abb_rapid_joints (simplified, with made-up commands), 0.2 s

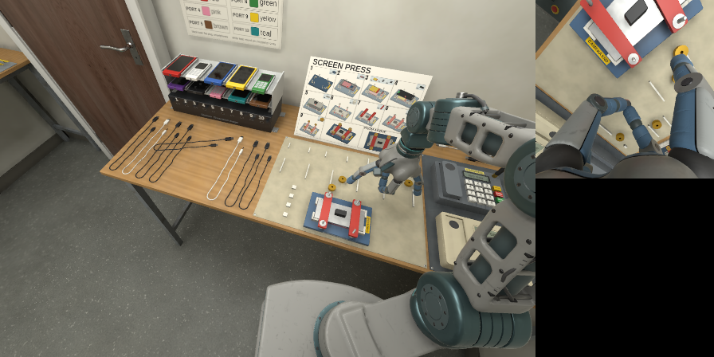R joints 68 -74 11 112 1 56 10, 471 -122 100, 1 -1 -100, 100 -9 1, 0, tips 0 -8 157, 98 0 155, 0 10 158, -98 0 156. Torso joints 530. Base. Camera 13 173 691, 59 8 -80, 13 -99 0
MoveAbsJ [67.7,-73.5,11.4,111.9,1.0,56.1,10.2], v10, fine, tool0;
g_MoveTo 0.0;
Set_thumb [0.0,-8.4,157.4];
Set_index [97.7,0.0,155.5];
Set_middle [0.0,9.7,157.6];
Set_ring [-97.6,0.0,155.7];
Set_torso [530.0];
Set_base [0.0,0.0,0.0];

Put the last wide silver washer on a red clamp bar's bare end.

MoveAbsJ [67.7,-81.0,1.7,123.6,0.3,54.8,37.3], v400, fine, tool0;
Set_thumb [0.0,-2.2,154.2];
Set_index [97.3,0.0,155.7];
Set_middle [0.0,-0.3,152.3];
Set_ring [-97.5,0.0,155.8];
